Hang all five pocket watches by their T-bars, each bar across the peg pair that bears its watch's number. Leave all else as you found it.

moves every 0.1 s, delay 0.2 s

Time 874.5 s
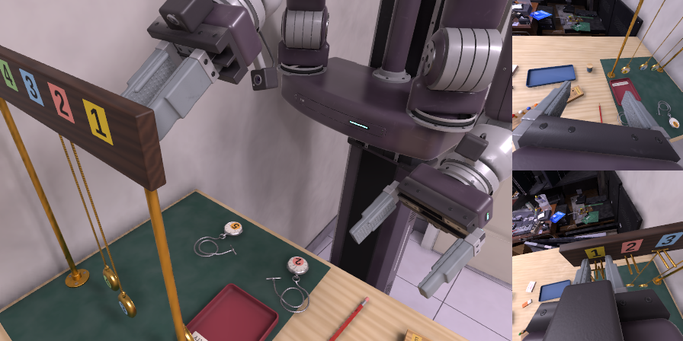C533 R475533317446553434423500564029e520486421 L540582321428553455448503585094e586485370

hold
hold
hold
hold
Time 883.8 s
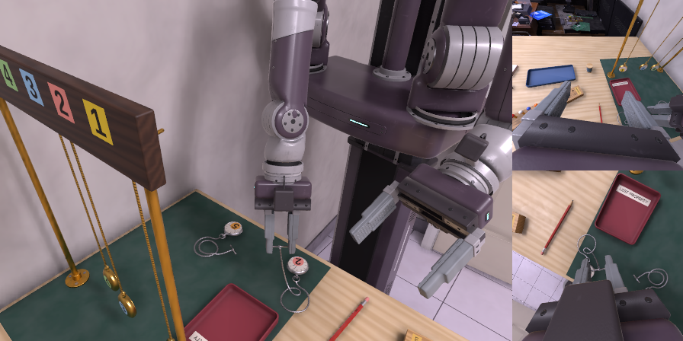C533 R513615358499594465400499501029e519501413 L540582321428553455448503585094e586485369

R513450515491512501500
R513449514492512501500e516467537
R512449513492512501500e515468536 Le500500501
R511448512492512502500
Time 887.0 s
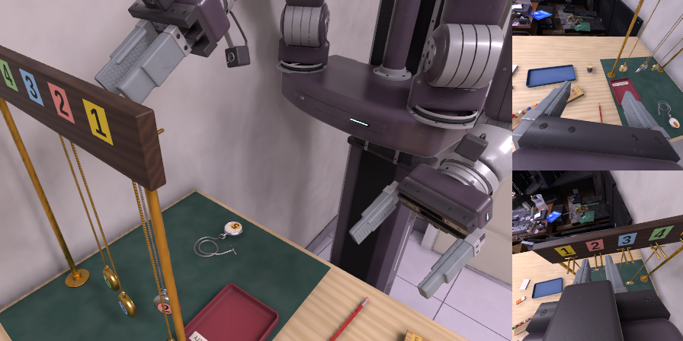C533 R466531331446554435423500564029e517475431 L540582321428553455448503585094e586485370

R496502496
R496502497
R496502497
R497501498
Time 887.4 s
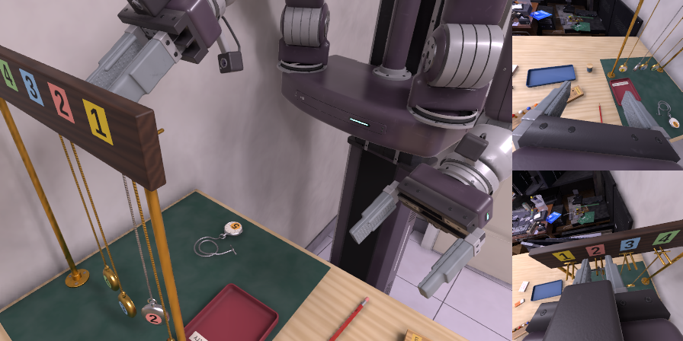C533 R464532328446553435423500564029e516477428 L540582321428553455448503585094e586485370

R498500499
hold
hold
hold
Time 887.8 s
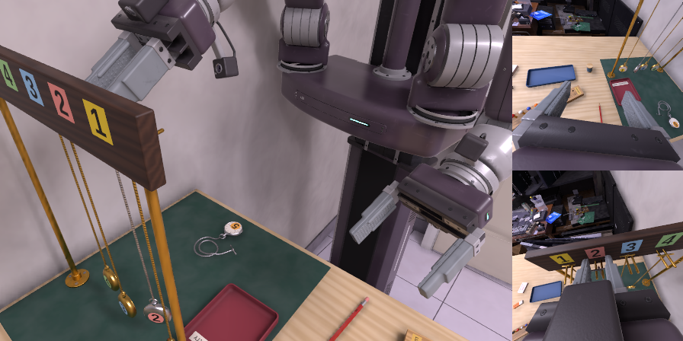C533 R463533327446553435423500564029e515478427 L540582321428553455448503585094e586485370

hold
hold
hold
hold
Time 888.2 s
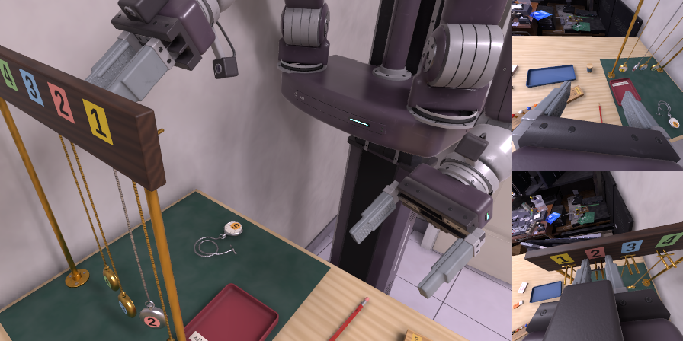C533 R463533327446553435423500564029e515478427 L540582321428553455448503585094e586485370

hold
hold
hold
hold
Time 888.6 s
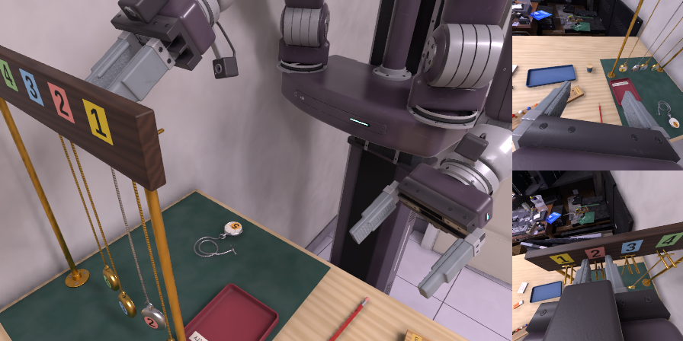C533 R463533327446553435423500564029e515478427 L540582321428553455448503585094e586485370

hold
hold
hold
hold
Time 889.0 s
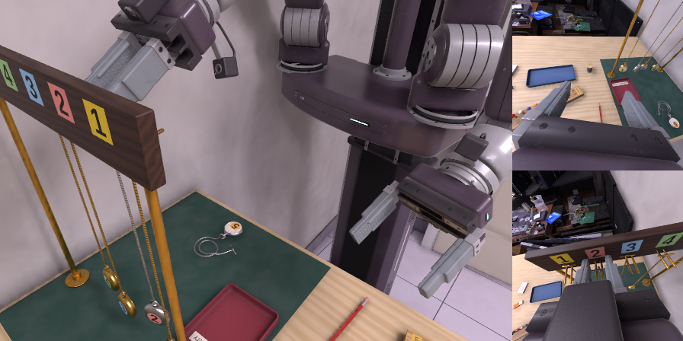C533 R463533327446553435423500564029e515478427 L540582321428553455448503585094e586485370

hold
hold
hold
R501499501500500501509
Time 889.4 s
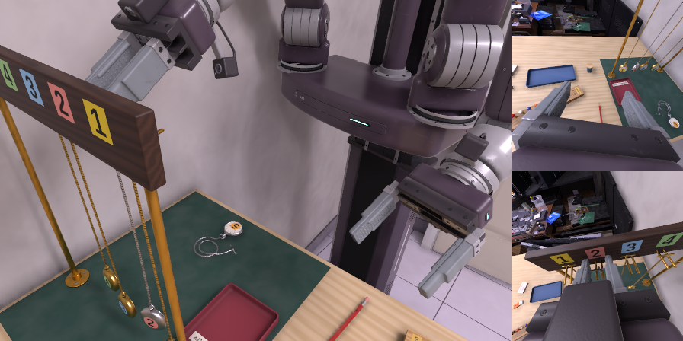C533 R463533327446553435423500564029e515478427 L540582321428553455448503585094e586485370

hold
R500499502
hold
hold
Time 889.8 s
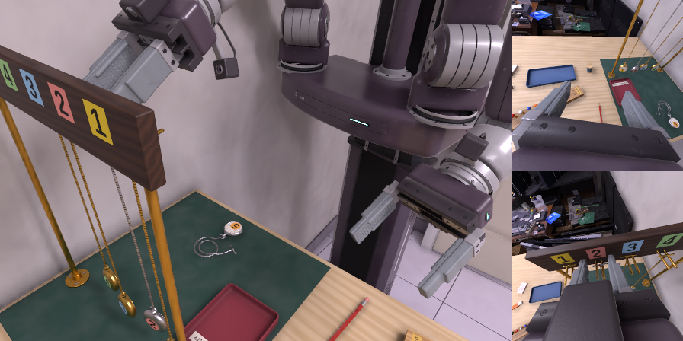C533 R463533327446553435423499564038e515479427 L540582321428553455448503585094e586485370

hold
hold
hold
hold
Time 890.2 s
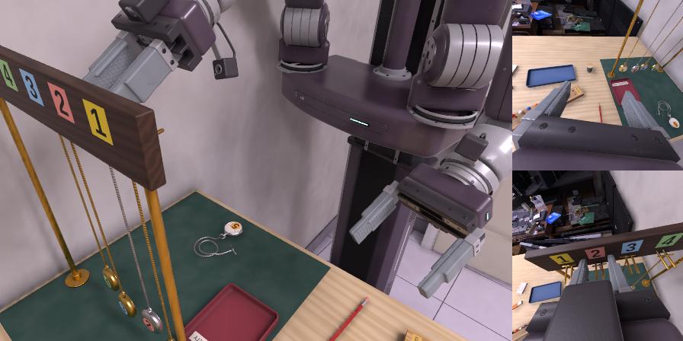C533 R463533327446553435423499564038e515479427 L540582321428553455448503585094e586485370

hold
hold
hold
hold
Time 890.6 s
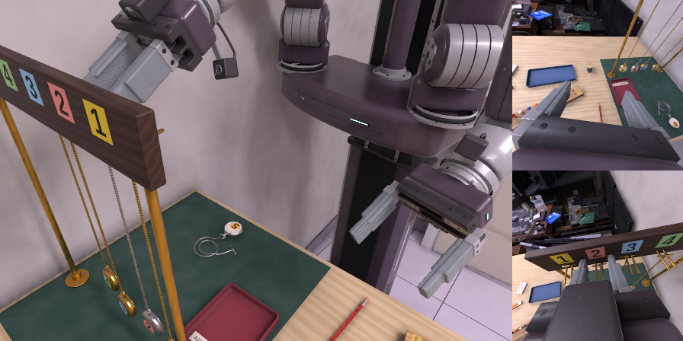C533 R463533327446553435423499564038e515479427 L540582321428553455448503585094e586485370

hold
hold
hold
hold
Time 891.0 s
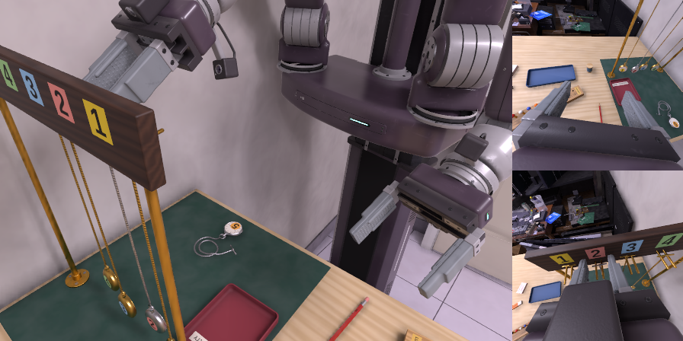C533 R463533327446553435423499564038e515479427 L540582321428553455448503585094e586485370

hold
hold
hold
hold
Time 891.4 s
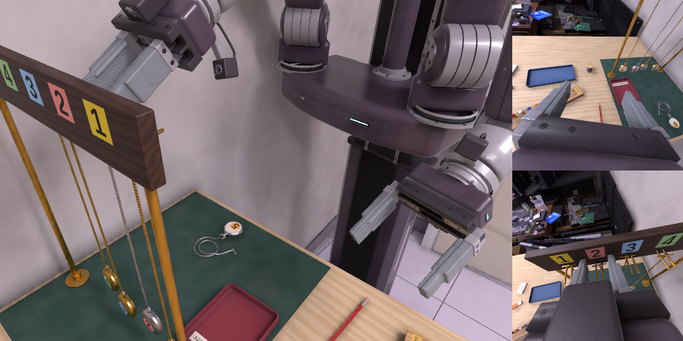C533 R463533327446553435423499564038e515479427 L540582321428553455448503585094e586485370

hold
hold
hold
hold
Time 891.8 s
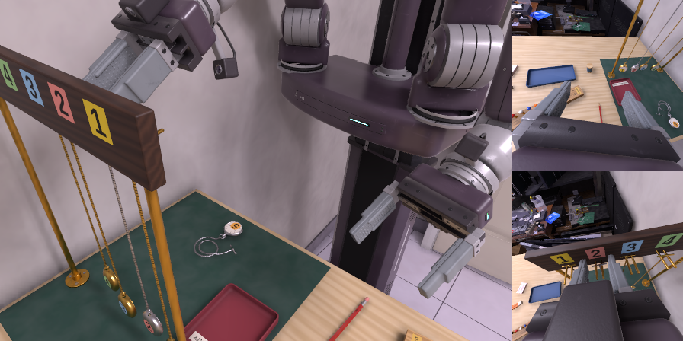C533 R463533327446553435423499564038e515479427 L540582321428553455448503585094e586485370

hold
hold
hold
hold
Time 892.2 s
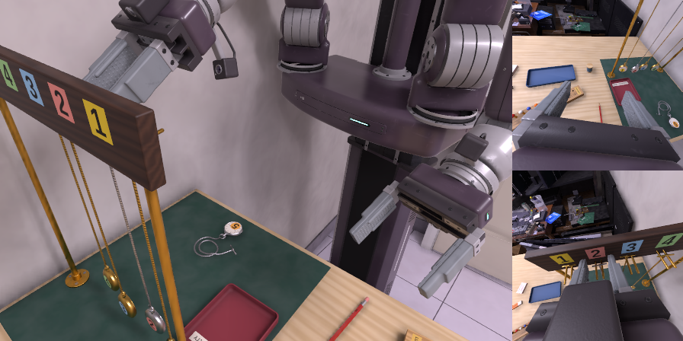C533 R463533327446553435423499564038e515479427 L540582321428553455448503585094e586485370

hold
hold
hold
hold
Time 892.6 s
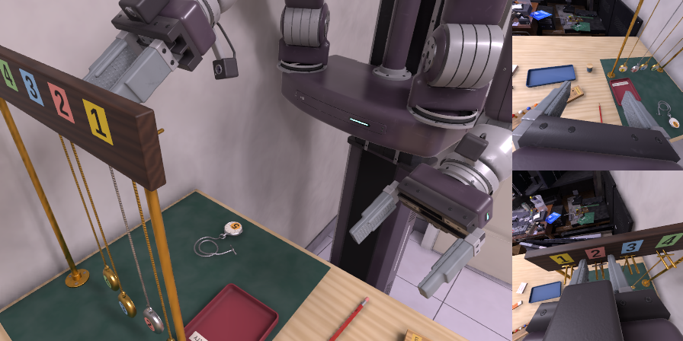C533 R463533327446553435423499564038e515479427 L540582321428553455448503585094e586485370

hold
hold
hold
R504499506
R508501511
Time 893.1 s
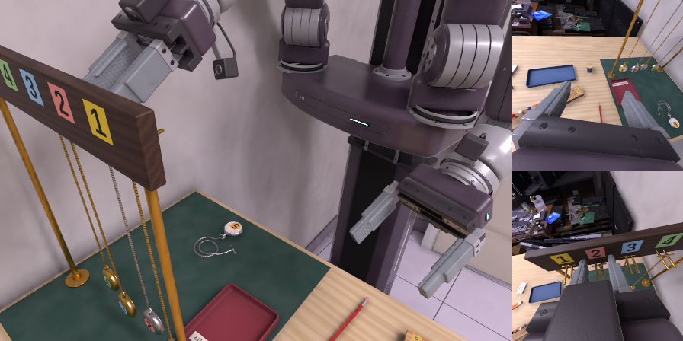C533 R463533327446553435423499564038e515479427 L540582321428553455448503585094e586485370

R514506520500500499500
R518514528501501498500
R520526532503503496500
R519537533505504493500
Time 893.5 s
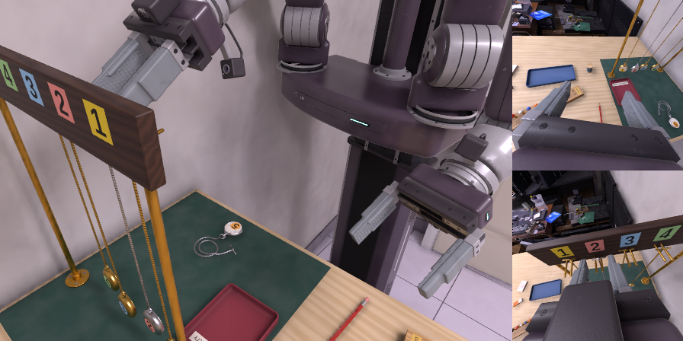C533 R465534329446553435423499563038e517476430 L540582321428553455448503585094e586485370

R515545531507505491500
R511549528509506490500
R509551525509507490500
R508552524509507490500
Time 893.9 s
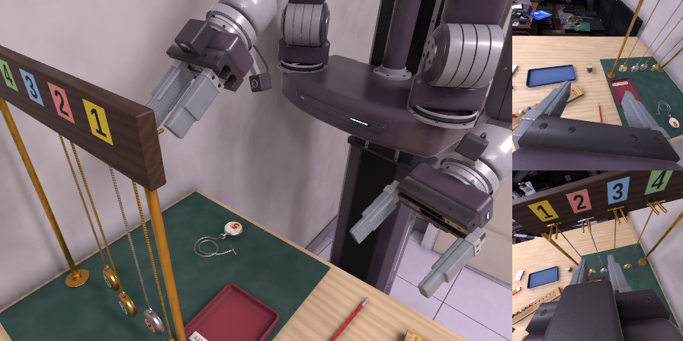C533 R473546342447559439425502566038e519475434 L540581321428553455448503585094e586485370

R508552524509507489500
R508551523509507489500
R508551523509506489500
R508551523509506490500
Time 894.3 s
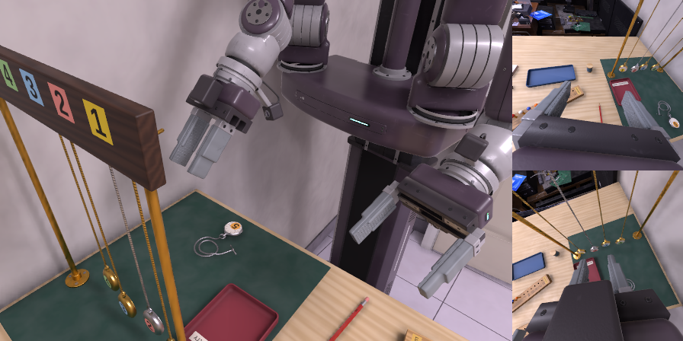C533 R477570353453575454434503575038e518479428 L540582321428553455448503585094e586485370

R508551523508506490500
R508551523508507490500
R508550523508507489500
R509550522508506490500
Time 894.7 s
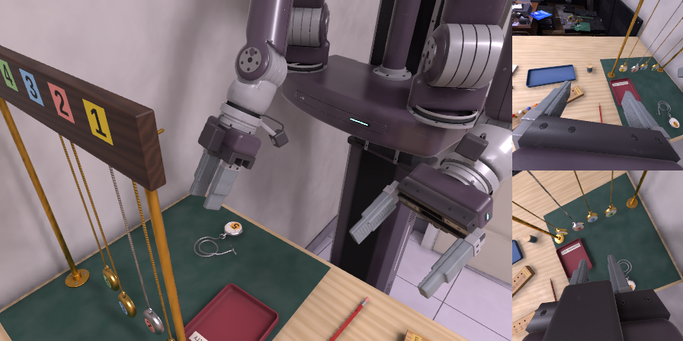C533 R481592362461587469441503581038e515487421 L540582321428553455448503585094e586485370

R509549522507505491500
R509547521506504493500
R508540519504503495500
R507532515502502497500
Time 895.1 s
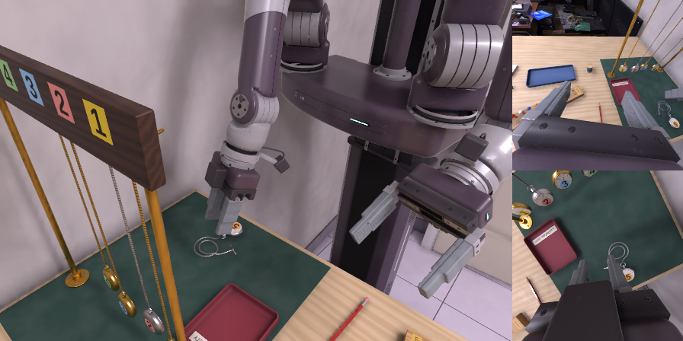C533 R484613370472594482449501586038e511498413 L540582321428553455448503585094e586485370

R504521510
R503512506
R502505504
R501501502
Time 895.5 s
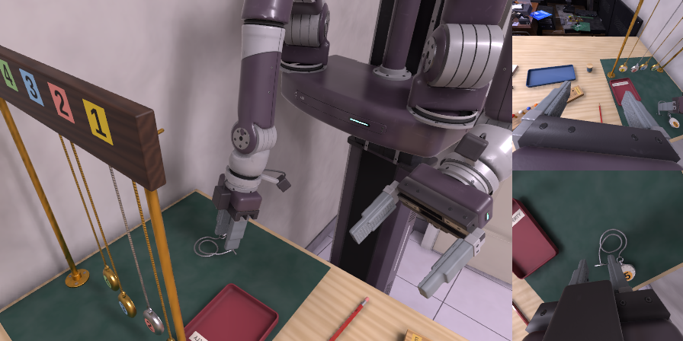C533 R487628376476596487453500588038e509508409 L540582321428553455448503585094e586485370

hold
hold
hold
R500504502
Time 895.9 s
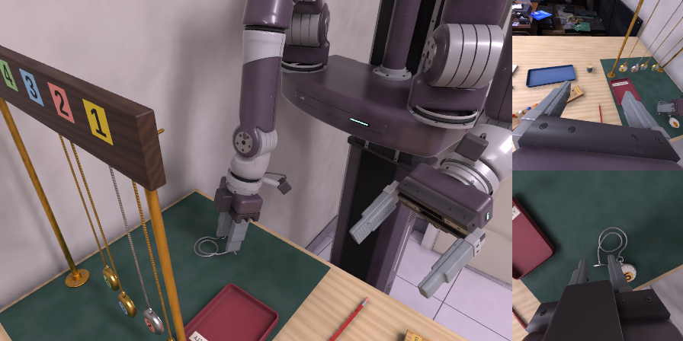C533 R487629377476596487452500588038e509509409 L540582321428553455448503585094e586485370

R500508502500501500500
R500511502
R500510501
R501509502
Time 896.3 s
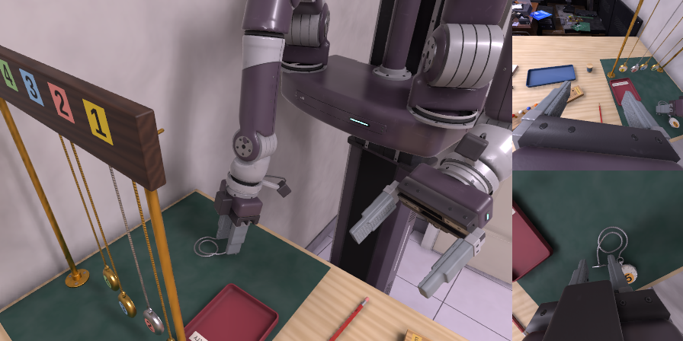C533 R487632377476596488453500588038e509511409 L540582321428553455448503585094e586485370

R500507501
R500505502
R500502501
hold
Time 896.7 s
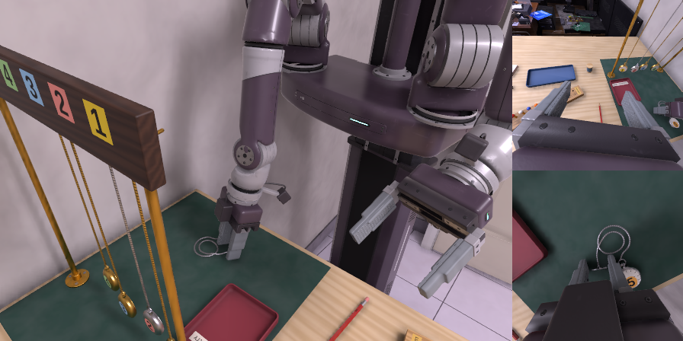C533 R487635377476596488453500588038e509515408 L540582321428553455448503585094e586485370

hold
R500501501500500499489
hold
hold
hold
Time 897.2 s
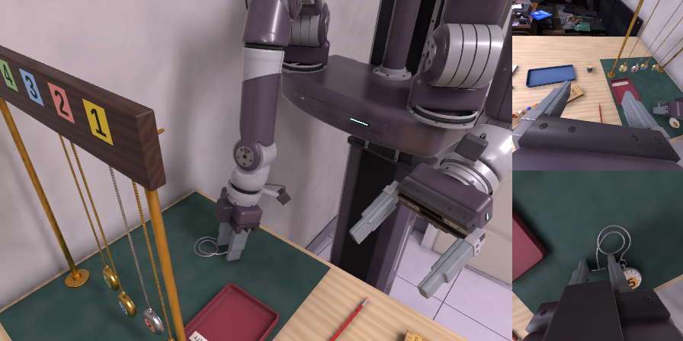C533 R487636377476596488453500588038e508515408 L540582321428553455448503585094e586485370

hold
hold
R500499501
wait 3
R500499501500500500509
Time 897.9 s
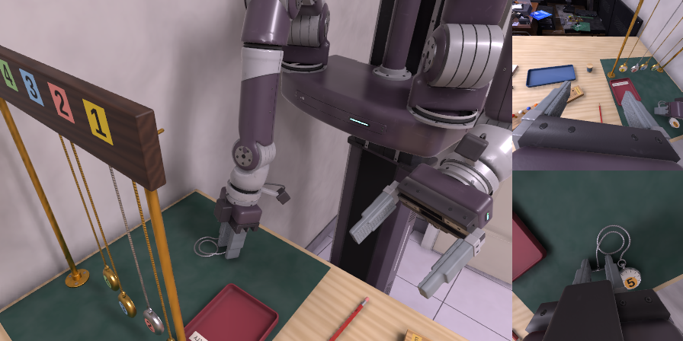C533 R487636377477596488453500588029e508515408 L540582321428553455448503585094e586485370

hold
hold
hold
R500498501
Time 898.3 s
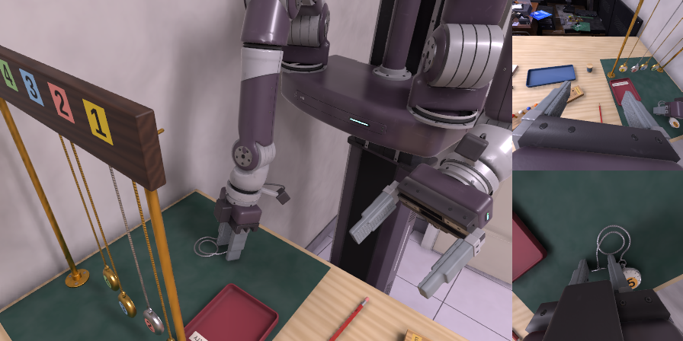C533 R487636377477596488453500588038e508515408 L540582321428553455448503585094e586485370

R501494501
R501491501
R500491501
R500493501
hold
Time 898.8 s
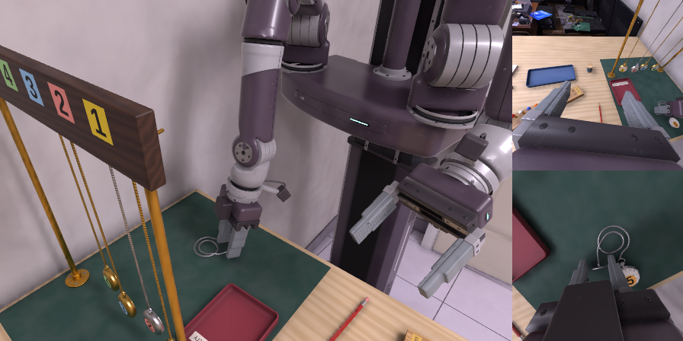C533 R487634377477596488453500588038e508513408 L540582321428553455448503585094e586485370

hold
hold
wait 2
R500501502499498501500
R501504502499495501500
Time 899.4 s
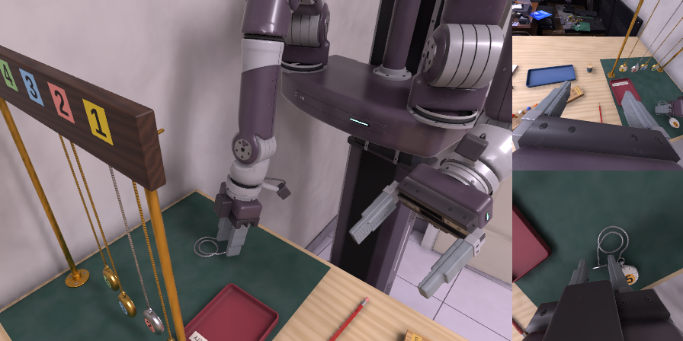C533 R487632377477596488453500588038e508512408 L540582321428553455448503585094e586485370

R501506502500495500500
R500507501500497500500
R500506501
R500504501
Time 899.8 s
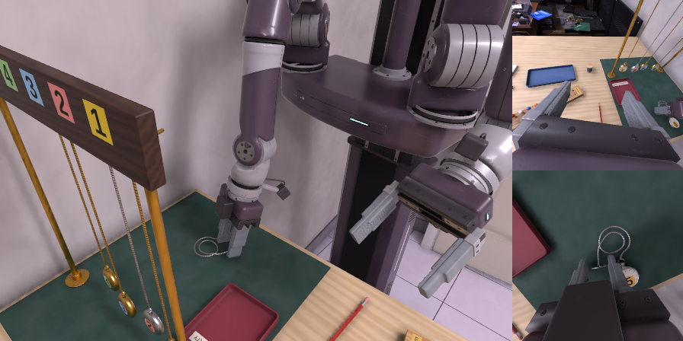C533 R487634377477596486449500586038e509514409 L540581321428553455448503585094e586485370

hold
hold
hold
R500501501500500499489
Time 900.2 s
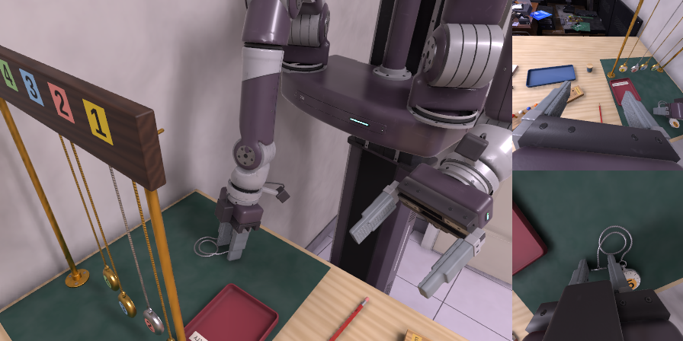C533 R487636377476596486448500585038e508515409 L540581321428553455448503585094e586485370

hold
hold
hold
hold
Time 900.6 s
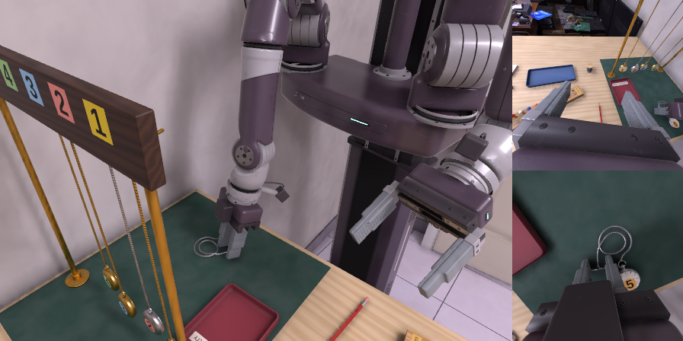C533 R487636377477596486448500585029e508515409 L540581321428553455448503585094e586485369

hold
R500496501
R501491501
R500481502499500501500
R501472504499500502500
R501466506498500503500
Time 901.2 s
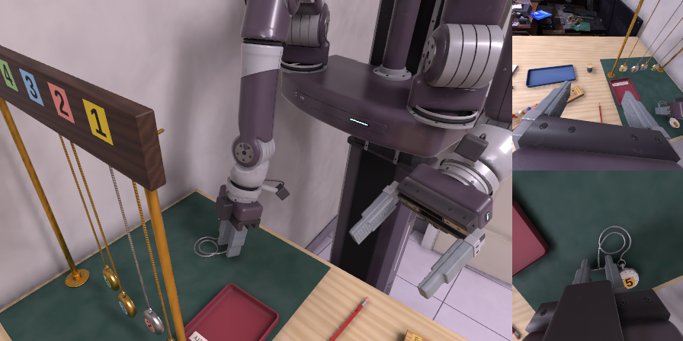C533 R487634377477596486448500585029e508514409 L540582321428553455448503585094e586485370

R501464508498501503500
R501463510498501504500
R501463512497502505500
R501464514497502505500
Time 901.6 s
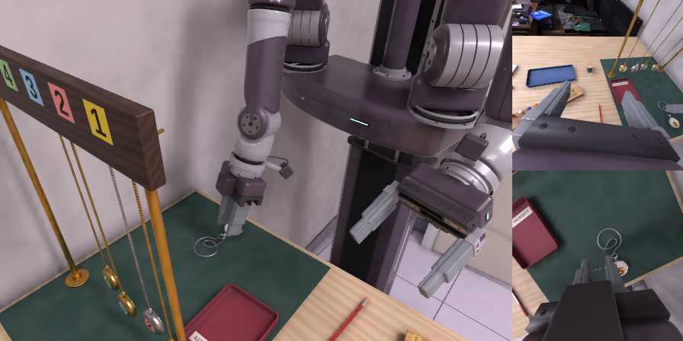C533 R488619379473595483448500586029e511503414 L540582321428553455448503585094e586485370

R501464515498501504500
R501464515498501504500
R501464515498502504500
R501464515499502504500
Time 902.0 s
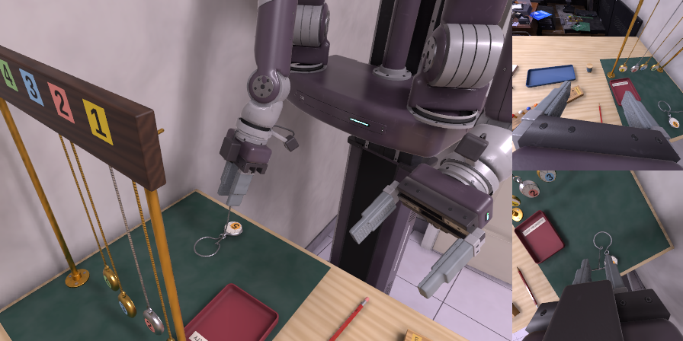C533 R488604384467592480450500586029e516490424 L540582321428553455448503585094e586485369

R501464515499501503500
R501465515499501503500
R501465514499502503500
R501464513499502502500
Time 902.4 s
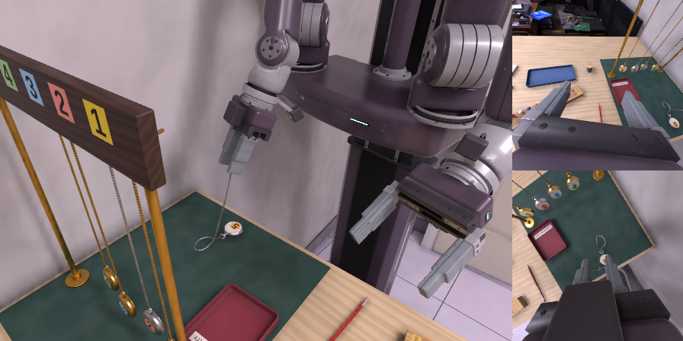C533 R489589390462590478451500587029e520479434 L540582321428553455448503585094e586485369

R501463511499502502500
R500463510499501503500
R500463508499501503500
R500462505499502503500
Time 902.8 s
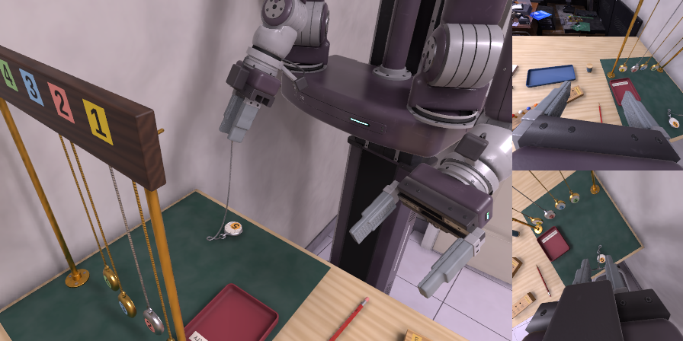C533 R489574394458588477453501588029e524469446 L540582321428553455448503585094e586485369

R500462503499502503500
R500462502499501504500
R500462502498501504500
R500461502498502504500
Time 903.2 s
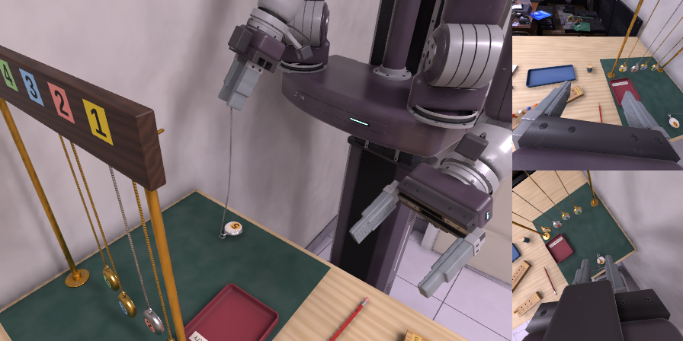C533 R489559396454585476454500589029e527463458 L540581321428553455448503585094e586485370

R499462502498502503500
R497465502499500504500
R494469503498499505500
R489474502497497506500
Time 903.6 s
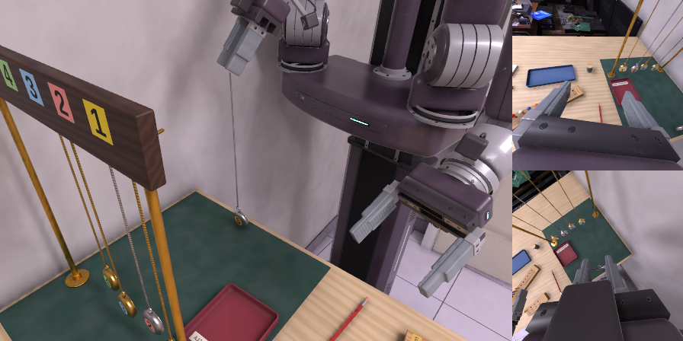C533 R489543397449582474456501590029e530460468 L540581321428553455448503585094e586485370

R483478500495495508500
R475485495494494511500
R468490490492492514500
R461494480491490515500
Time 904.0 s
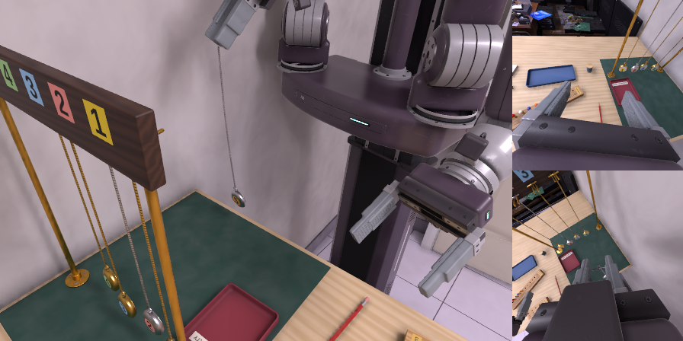C533 R484533396443575467451501587029e532460475 L540581321428553455448503585094e586485370

R457496472491489514500
R454498467492489510500
R454499466494489507500
R454499470496489504500
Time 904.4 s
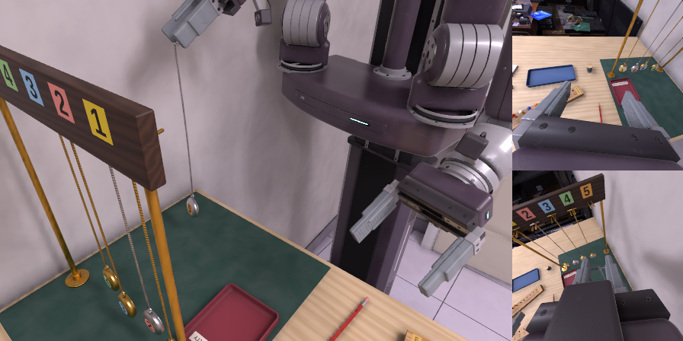C533 R467531387436558451439500579029e530460470 L540581321428553455448503585094e586485370

R456499474498490502500
R459498477499491501500
R462498478499493501500
R467498479500495501500
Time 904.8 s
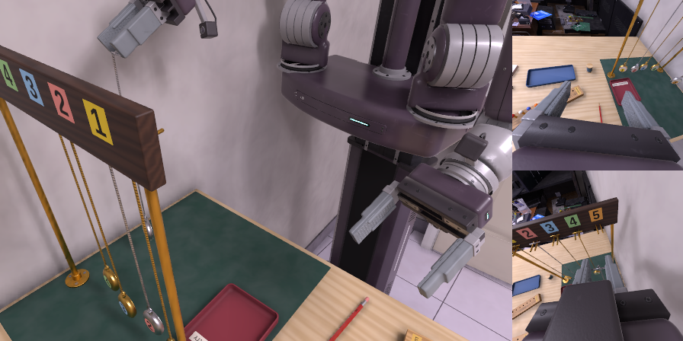C533 R447531374442553439428500569029e520466459 L540581321428553455448503585094e586485370

R472499479500496500500
R478499480
R484499483
R490498488499500501500
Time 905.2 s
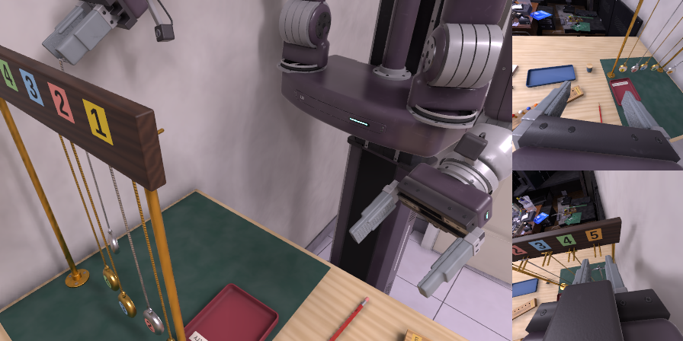C533 R434531365446554435423500564029e509473451 L540581321428553455448503585094e586485370

R494498492
R497499494
R497501495
R496502495
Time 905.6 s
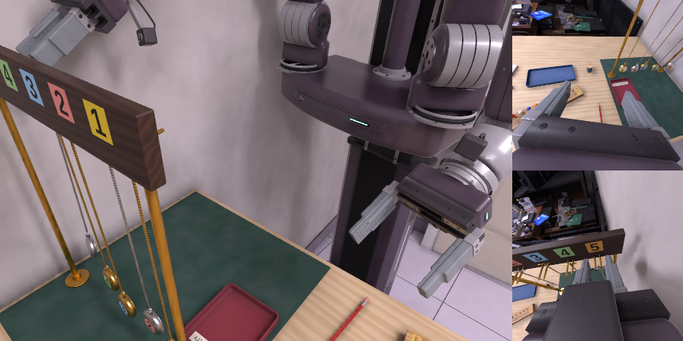C533 R429531360446553435423500563029e504475446 L540582321428553455448503585094e586485370

R496503495
R497502496
R498501498
R499500499
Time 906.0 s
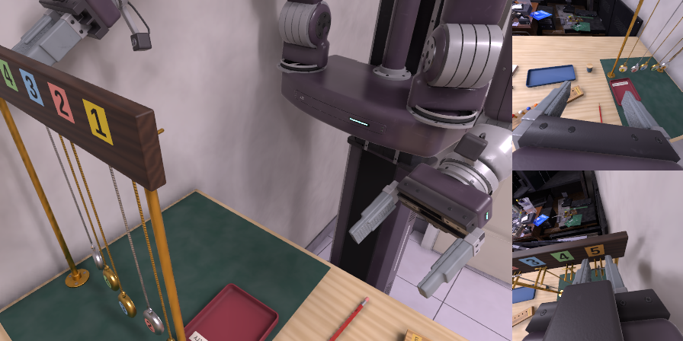C533 R427533357446553435423500563029e502477444 L540582321428553455448503585094e586485370

hold
hold
hold
hold
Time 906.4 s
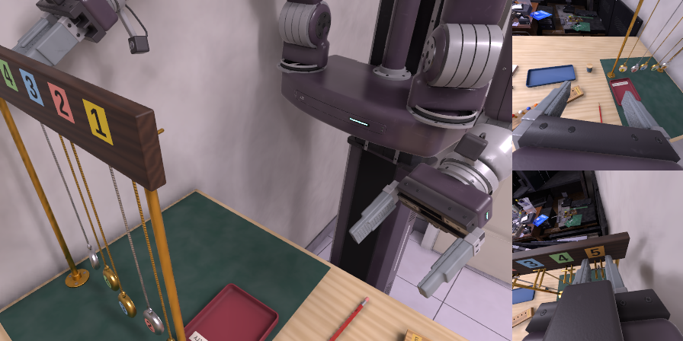C533 R427533357446553435423500563029e502477443 L540581321428553455448503585094e586485370

hold
hold
hold
hold
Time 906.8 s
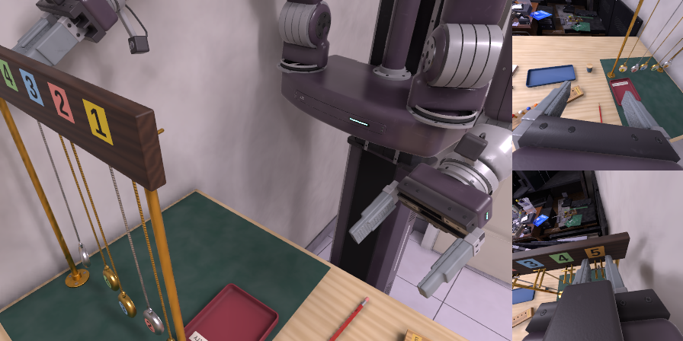C533 R427533357446553434423500563029e502478443 L540582321428553455448503585094e586485370

hold
hold
hold
hold
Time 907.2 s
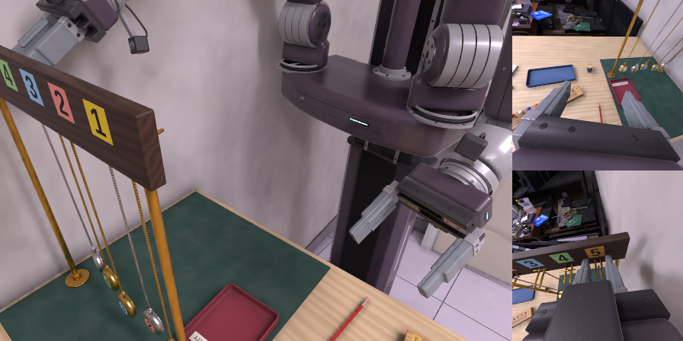C533 R427533357446553434423500563029e502478443 L540582321428553455448503585094e586485370

hold
hold
hold
hold
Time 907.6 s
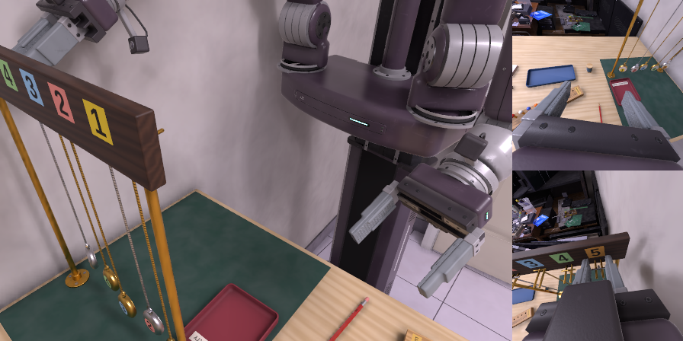C533 R427533357446553434423500563029e502478443 L540582321428553455448503585094e586485370

hold
hold
R500499501500500500509
hold
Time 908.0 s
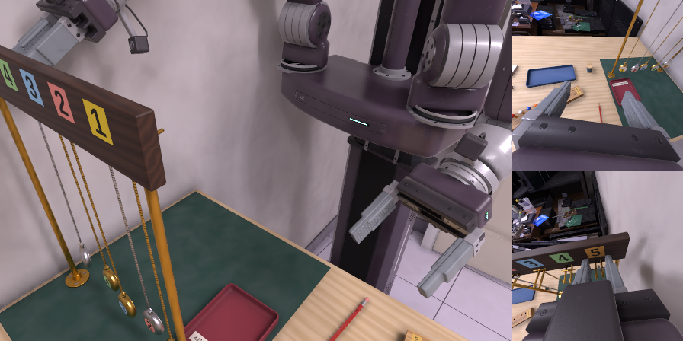C533 R427533357446553434423500563029e502478443 L540582321428553455448503585094e586485370

hold
hold
hold
R501499502
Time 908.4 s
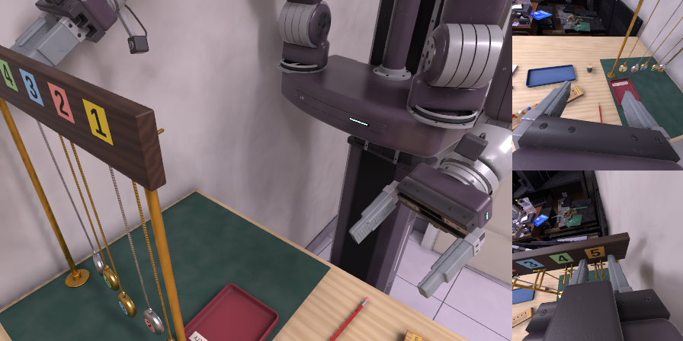C533 R427533357446553435423500563038e501477442 L540582321428553455448503585094e586485370

hold
hold
hold
hold
